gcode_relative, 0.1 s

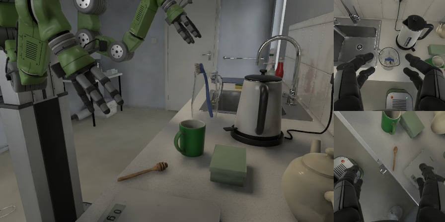R 440 -293 186, 43 17 -89, 75 -62 24, 126, tips 18 -74 147, 18 74 147, -18 74 147, -18 -74 147. L 557 210 349, 63 2 -77, 3 -100 0, 68, tips 18 42 147, 18 -42 147, -18 -42 146, -18 42 147. Camera 764 -755 339, -31 90 -30, 95 32 -1

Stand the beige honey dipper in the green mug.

T1 G91 G1 X1.3 Y0.7 Z-0.8 A-1.0 B-0.3 C1.5 S124.7
T1 M100 (thumb) 0.0 4.0 0.0
T1 M100 (index) 0.0 -4.0 0.0
T1 M100 (middle) 0.0 -4.0 0.0
T1 M100 (ring) 0.0 4.0 0.0
T2 G91 G1 X0.0 Y0.0 Z0.0 A0.0 B0.0 C0.0 S68.0
